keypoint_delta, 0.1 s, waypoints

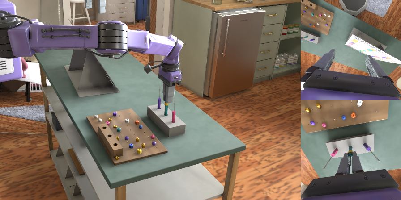R 91 604 1225, 0 100 0, -44 0 90, 13. L -221 318 1485, 0 100 1, -63 0 77, 94. Base. Camera 721, 2 45 89, 100 -4 0

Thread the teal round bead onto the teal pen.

R500500500499500504503501495 L500501500500499500500499500 B500500500
